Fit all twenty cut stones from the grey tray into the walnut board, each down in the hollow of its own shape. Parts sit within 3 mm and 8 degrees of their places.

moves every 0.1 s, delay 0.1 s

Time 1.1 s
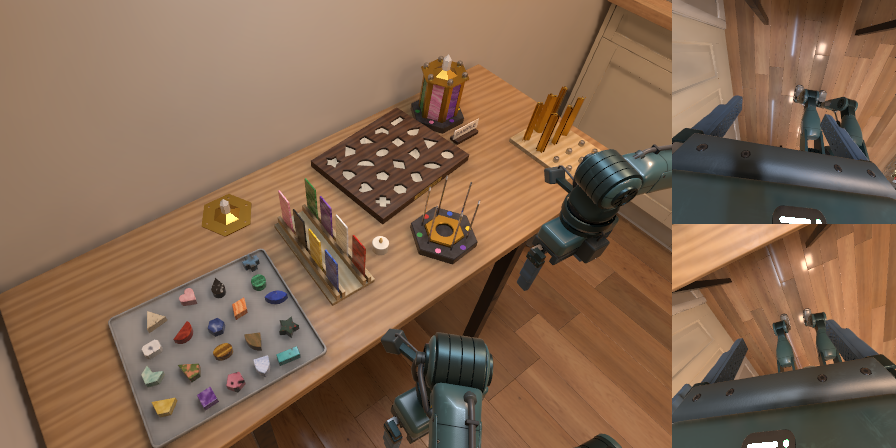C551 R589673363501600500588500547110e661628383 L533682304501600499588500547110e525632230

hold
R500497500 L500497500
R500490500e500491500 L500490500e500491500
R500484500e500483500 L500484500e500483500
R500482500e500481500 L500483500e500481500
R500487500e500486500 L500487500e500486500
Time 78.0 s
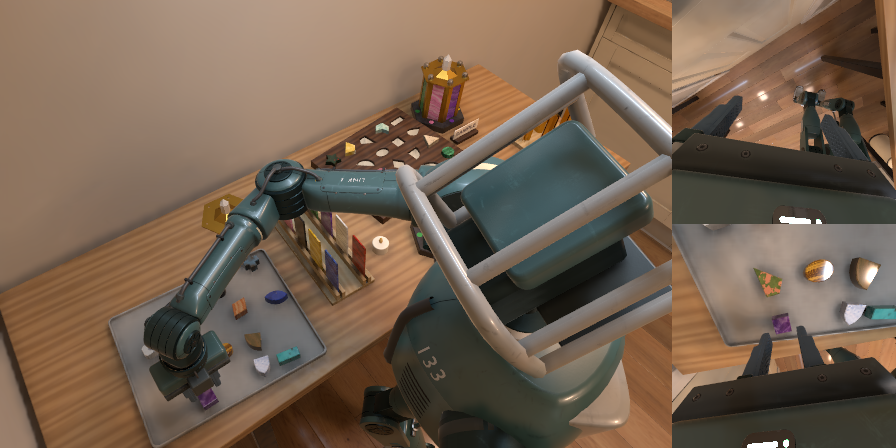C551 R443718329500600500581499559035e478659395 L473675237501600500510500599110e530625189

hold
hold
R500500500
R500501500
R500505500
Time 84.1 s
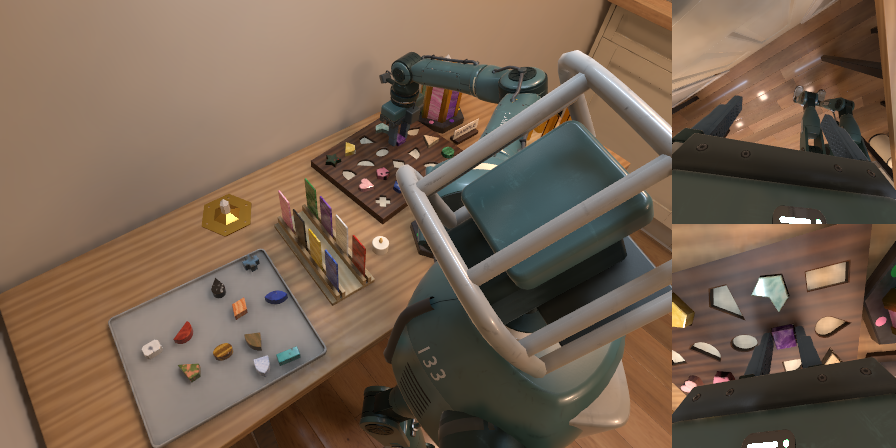C551 R541724500500600500574500568033e589646446 L473675237501600500510500599110e530625189

R501498499
R500491500
R499480499
R496467495
R490457489500501500508
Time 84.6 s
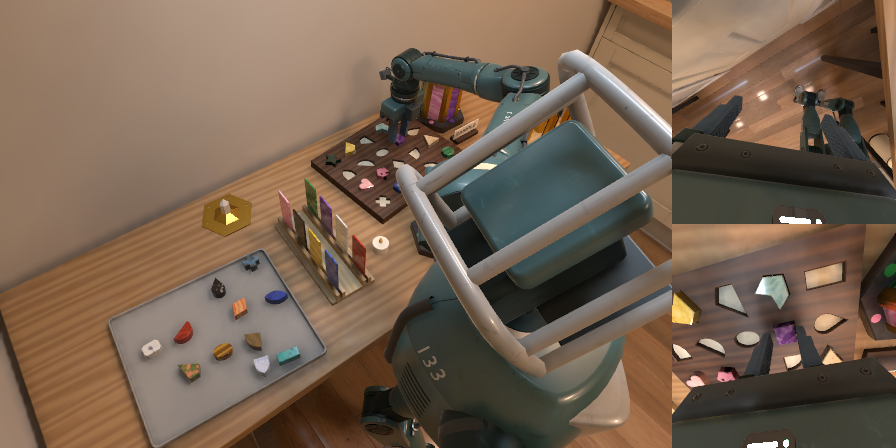C551 R541720499500600500574500567033e590645445 L473675237501600500510500599110e530625189

R481454479e505495497
R472458470e503499498
R466465463500501500500
R462472458
R460479456
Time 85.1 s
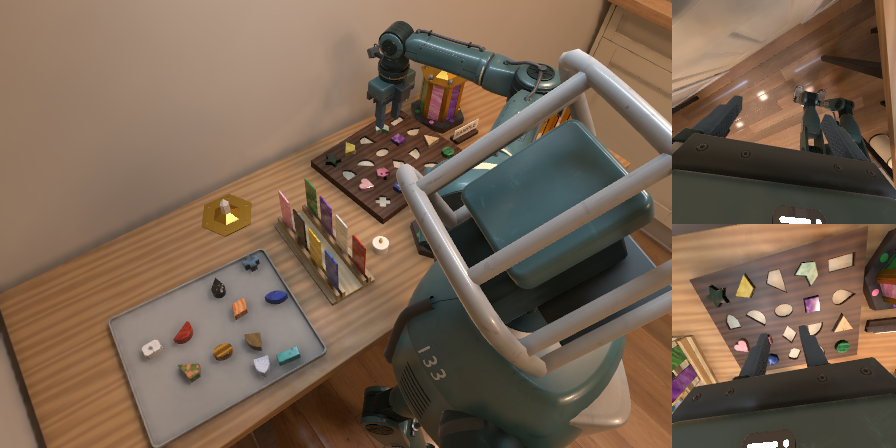C551 R529697486500600500575500566041e592642444 L473675237501600500510500599110e530625189

R459484455499501500500
R459488455
R457490454
R457492454499501500500e466505515
R458494455e461506514
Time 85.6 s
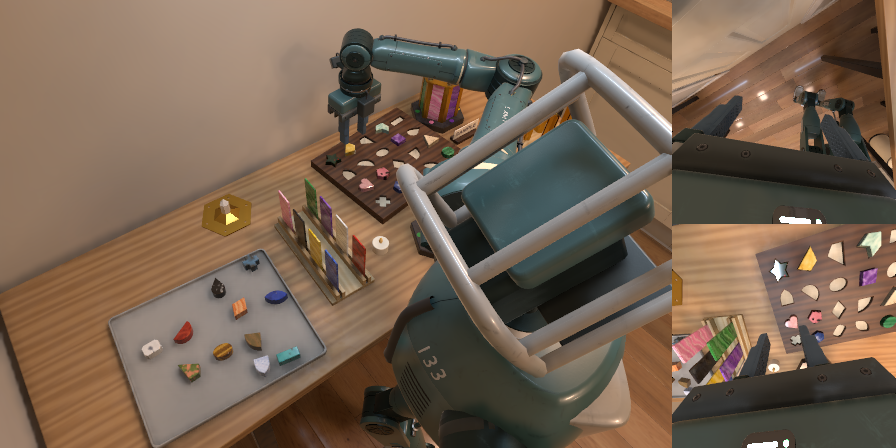C551 R507688461500600500576500565041e581641449 L473675237501600500510500599110e530625189

R458496454500501500500
R458497454
R457498454500501500500
R457499454
R457500454499501501500
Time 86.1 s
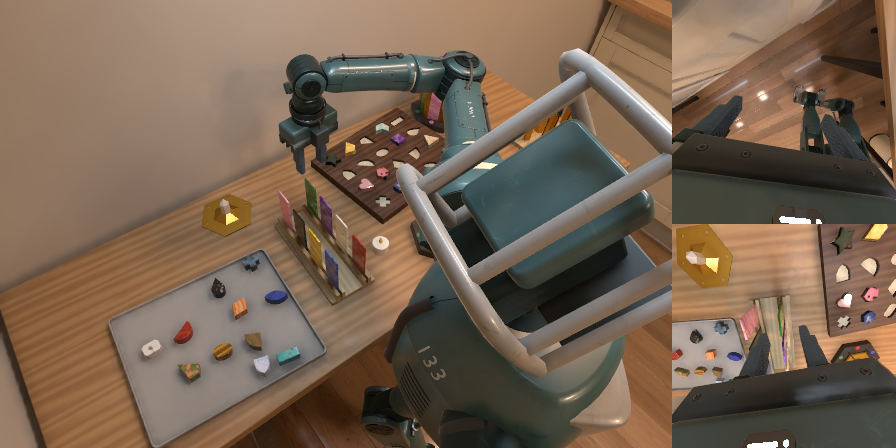C551 R484686435501600501577499564041e556643455 L473675237501600500510500599110e530625189

R458500455499502501500
R458501454
R458502454e442500484
R457503454
R457504454500501500500
